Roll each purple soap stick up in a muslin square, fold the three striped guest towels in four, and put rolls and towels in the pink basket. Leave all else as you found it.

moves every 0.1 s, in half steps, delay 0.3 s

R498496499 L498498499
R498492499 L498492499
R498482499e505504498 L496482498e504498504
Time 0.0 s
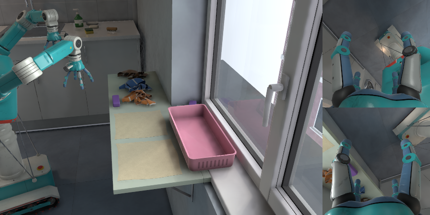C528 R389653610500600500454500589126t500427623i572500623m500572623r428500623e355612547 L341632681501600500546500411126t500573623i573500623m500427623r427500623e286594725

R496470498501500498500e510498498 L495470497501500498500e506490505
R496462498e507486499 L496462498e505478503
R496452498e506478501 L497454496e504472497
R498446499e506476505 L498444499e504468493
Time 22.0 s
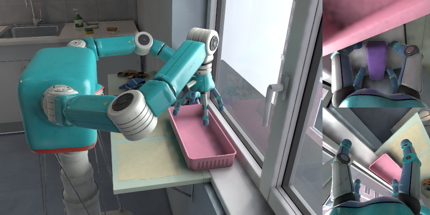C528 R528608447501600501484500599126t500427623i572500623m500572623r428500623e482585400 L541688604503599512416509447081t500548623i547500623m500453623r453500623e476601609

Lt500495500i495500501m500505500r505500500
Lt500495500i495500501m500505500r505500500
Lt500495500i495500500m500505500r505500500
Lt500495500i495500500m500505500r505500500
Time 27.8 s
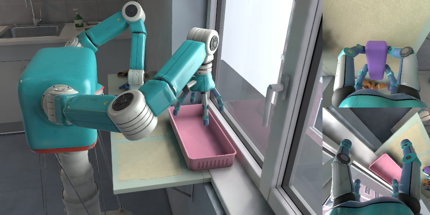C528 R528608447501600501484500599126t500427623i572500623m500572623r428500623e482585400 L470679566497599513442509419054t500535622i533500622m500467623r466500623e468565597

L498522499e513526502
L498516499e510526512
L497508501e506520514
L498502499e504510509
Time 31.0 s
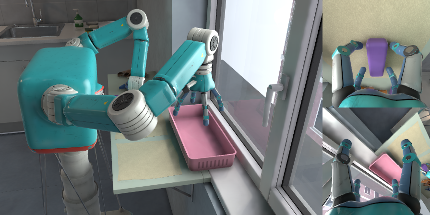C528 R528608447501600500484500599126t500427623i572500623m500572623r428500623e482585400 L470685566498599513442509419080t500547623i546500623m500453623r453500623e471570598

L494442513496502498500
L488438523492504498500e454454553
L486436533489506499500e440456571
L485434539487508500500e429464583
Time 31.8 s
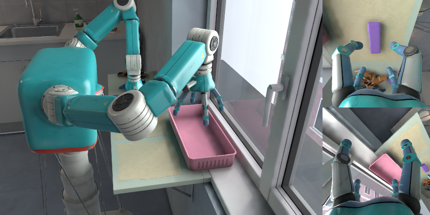C528 R528608447500600501484500599126t500427623i572500623m500572623r428500623e482585400 L467660574500600504437503422080t500547623i546500623m500453623r453500623e450553622

hold
hold
hold
R499496502 B499500499
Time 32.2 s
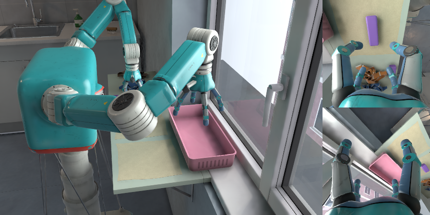C528 R528608448501600501484500599126t500427623i572500623m500572623r428500623e482585400 L465654578500600499435500424080t500547623i546500623m500453623r453500623e443553628

B492500497
B478500492
B464501486
B453501481
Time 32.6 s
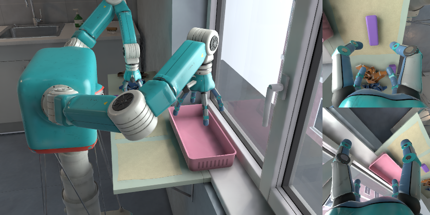C528 R528608448500600501484500599126t500427623i572500623m500572623r428500623e480585400 L465654578500600500435500424080t500547623i546500623m500453623r453500623e442553628

B447500480
B447500478
R498498499 B451500477
B460499479
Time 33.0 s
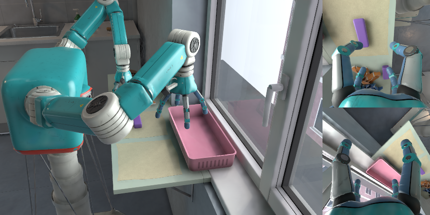C528 R508608441501600501487500599126t500427623i572500623m500572623r428500623e457585395 L449654574500600500433500426080t500547623i546500623m500453623r453500623e426553624

B474499482
R505500503 B489499485
hold
hold
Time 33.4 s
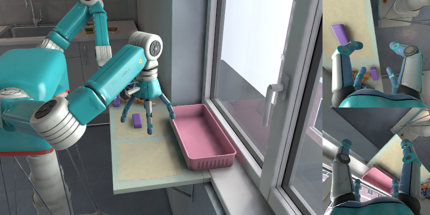C528 R486608435501600501490500600126t500427623i572500623m500572623r428500623e436585390 L432654569500600500431500428080t500547623i546500623m500453623r453500623e414553620

hold
hold
hold
hold
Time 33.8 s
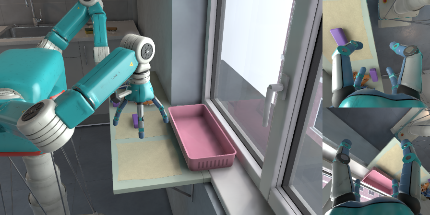C528 R484608432500600500493500600126t500427623i572500623m500572623r428500623e433585389 L432654568500600500429500429080t500547623i546500623m500453623r453500623e415553619

hold
hold
L500498518500498500500e491514527 B500500500
L503502539500496500500e481530555
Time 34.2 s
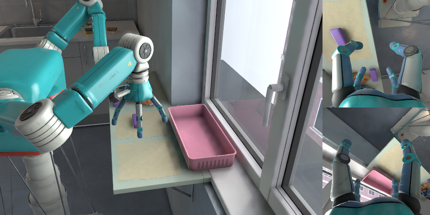C528 R484608432501600500493500600126t500427623i572500623m500572623r428500623e433585389 L432654568500600500429500430080t500547623i546500623m500453623r453500623e415553619

L503504557500494500500e467544575
L505502572500492500500e451546581
L506502577500490500500e441548578
L506504577500490500500e439546568
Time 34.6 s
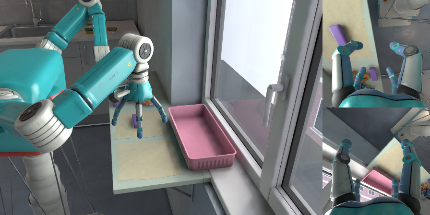C528 R484608432501600500493500600126t500427623i572500623m500572623r428500623e433585389 L433655574500600500431500428080t500547623i546500623m500453623r453500623e411559630

L506504577501492498500e437546558
L506504577501492498500e438542547
L507506575500492500500e440534539
L506508572500492500500e447532530
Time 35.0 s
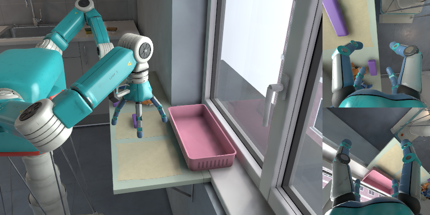C528 R483608432501600501493500600126t500427623i572500623m500572623r428500623e433585389 L434656591500600499436499423080t500547623i546500623m500453623r453500623e397569645

L505512563501494498500e458528522
L502516555501496498500
L499522547
L496526538
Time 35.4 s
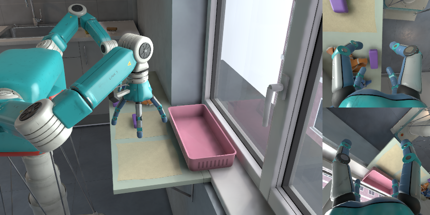C528 R483608432501600500493500600126t500427623i572500623m500572623r428500623e433586389 L436658608500600499441499419080t500547623i546500623m500453623r453500623e385576652

L496520530
L499512520
L500506509
hold
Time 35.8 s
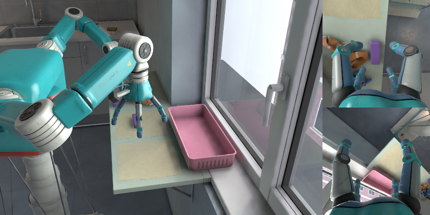C528 R483608432501600500493500600126t500427623i572500623m500572623r428500623e433585389 L436664618500600500442500419080t500547623i546500623m500453623r453500623e381579654

hold
L497496501
hold
L497500501
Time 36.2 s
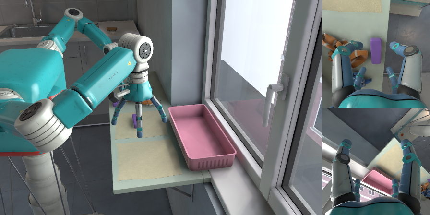C528 R483608432501600500493500600126t500427623i572500623m500572623r428500623e433585389 L436665619500600500442500419080t500547623i546500623m500453623r453500623e381580654

L498510508
L496522516
L496534527
L496542531e499518506
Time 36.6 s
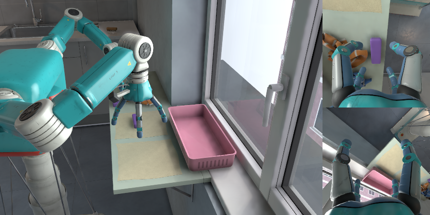C528 R483608432501600500493500600126t500427623i572500623m500572623r428500623e433585389 L436665620500600500442500419080t500547623i546500623m500453623r453500623e380580655

L495544529
L495540524
L496534512
L498530504
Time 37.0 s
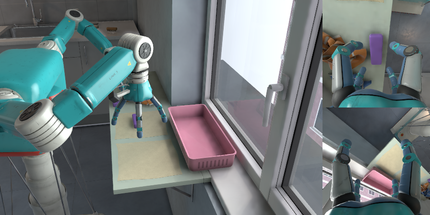C528 R483608432501600500493500600126t500427623i572500623m500572623r428500623e433585389 L435674626500600500442500419080t500547623i546500623m500453623r453500623e381583656

L498530499
L498528499
L498520499
L498512499
